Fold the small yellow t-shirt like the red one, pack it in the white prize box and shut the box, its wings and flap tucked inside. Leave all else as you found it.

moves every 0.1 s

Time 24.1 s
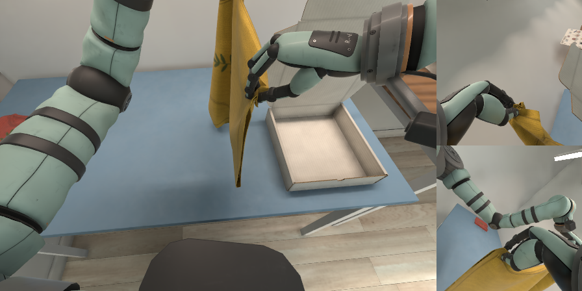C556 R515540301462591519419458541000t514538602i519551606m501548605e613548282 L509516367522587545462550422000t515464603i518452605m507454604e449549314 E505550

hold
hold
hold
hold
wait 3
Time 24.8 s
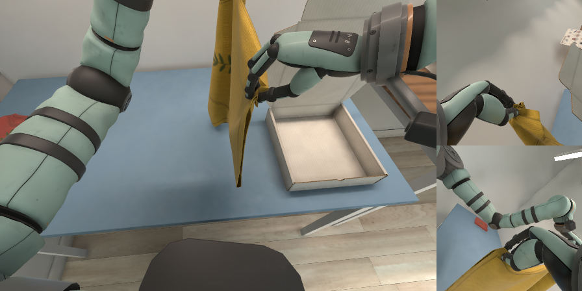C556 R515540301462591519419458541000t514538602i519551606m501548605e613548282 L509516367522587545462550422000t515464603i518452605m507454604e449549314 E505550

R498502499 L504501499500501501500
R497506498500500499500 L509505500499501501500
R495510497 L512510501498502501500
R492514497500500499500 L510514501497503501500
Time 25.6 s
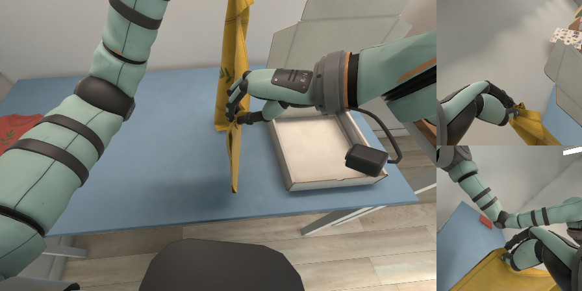C556 R508552299465592517418461541000t514538602i519551606m501548605e607554287 L511528368521590538456543421000t515464603i518452605m507454604e449555313 E505550

R476519497499499498500e476515514 L475519497496502502500
R475518497499499498500e475515514 L474519497496502502500
R475518497500499498500e475514512 L474518498496502503500
R476518497500499498500e476514509 L476518497496502503500
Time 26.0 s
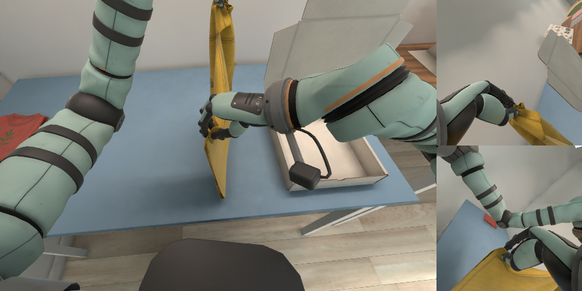C556 R497560298468594515416465540000t514538602i519551606m501548605e597559292 L500537367519593532452537420000t516464603i518452605m507454604e441562312 E505550

R478519496499499498500 L478518497496501502500
R479518496499498498500 L479518497496502502500
R479518497499498498500 L479518497496502502500
R479518497499499498500 L479518498497502502500t503466478
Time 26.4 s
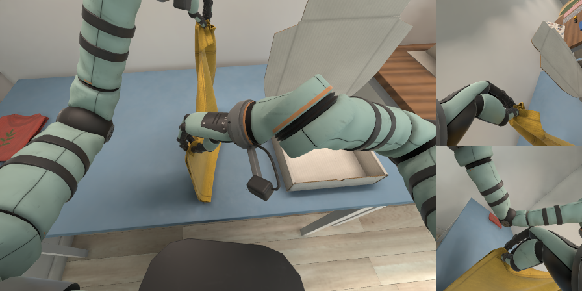C556 R488570298471595513414468539000t514538602i519551606m501548605e587565296 L491546366517595526449531420000t516464603i518452605m507454604e434568309 E505550

R479518497499499497500t504531479 L479518498497502503500
R479518497500498497500 L479518497497502503500
R479518496500498498500 L479518497496502502500
R479518496499499498500 L479517497496502502500
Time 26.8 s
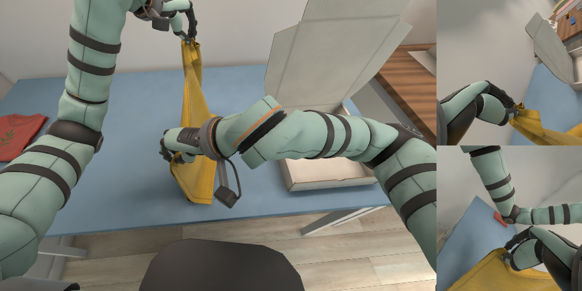C556 R478579297475596511411472537000t514538602i519551606m501548605e578570297 L481555365514597521445525420000t516464603i518452605m507454604e427573306 E505550

R479517497499499498500 L479517498497501502500
R479517497499498498500 L479517498497502503500
R480517497499498498500e481514497 L478517497497502503500e489510491
R480517497e481513496 L478517497497502502500
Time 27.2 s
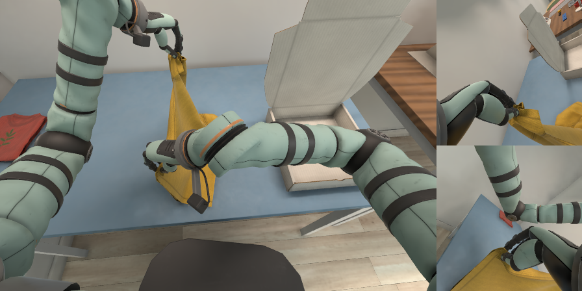C556 R469587296478597508410477536000t514538602i519551606m501548605e568574297 L471563364511598516443520421000t516464603i518452605m507454604e420578302 E505550

R481516496500499499500e482510497 L480517497497502502500
R483515497500498498500 L482514498497501502500
R487511498 L486510498498501502500
R492506498500499499500 L491507498
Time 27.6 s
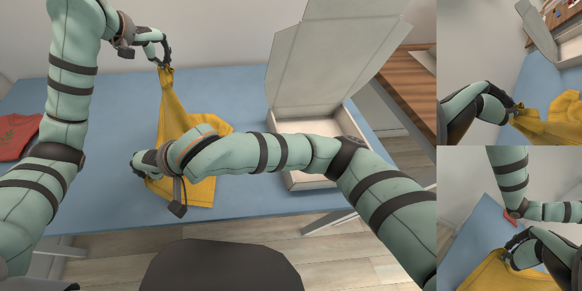C556 R462593295480598507408479534000t515538602i519551606m501548605e561577296 L464569364510599512441516421000t516464603i518452605m507454604e416581298 E505550

R497502498 L496503498499500501500
R500500498
hold
R501498499
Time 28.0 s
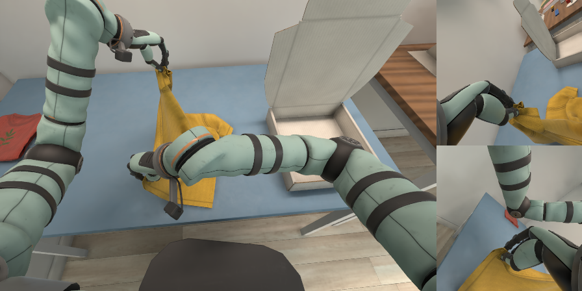C556 R460595295481598507408480533000t515538602i519551606m501548605e560578295 L462571363508599511440514421000t516464603i518452605m507454604e415581297 E505550

hold
L501498499
L502498499
R502498499 L503498499
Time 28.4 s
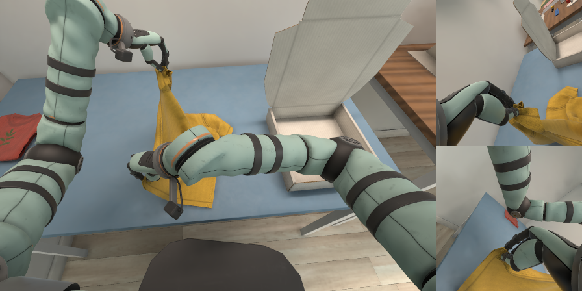C556 R460595295481598507408480533000t515538602i519551606m501548605e560578295 L462571364508599511440514421000t516464603i518452605m507454604e415581297 E505550

hold
R502498499 L502498499
hold
hold
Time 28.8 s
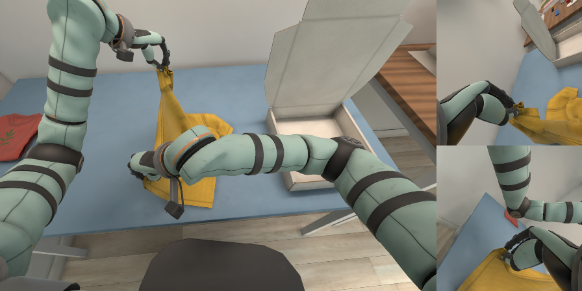C556 R461595295481598507408479533000t515538602i519551606m501548605e560578296 L462571364508599511440514421000t516464603i518452605m507454604e415581298 E505550

hold
hold
R498502499 L498501500
R494505500499501500500 L494505500499500501500
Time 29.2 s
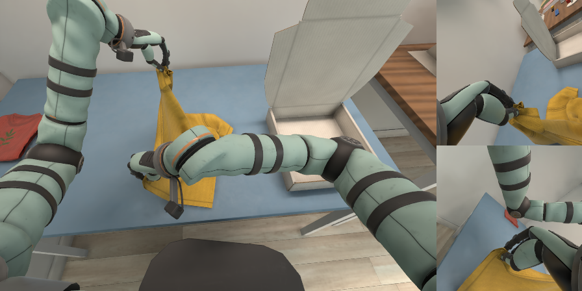C556 R460595295481598507408479533000t515538602i519551606m501548605e560578295 L462571364508599511440514421000t516464603i518452605m507454604e415582297 E505550

R489509501 L490509501
R486512501500501499500 L488512502499500501500
R484514501 L486515502498500502500
R483515501500501499500 L485516501e499508493
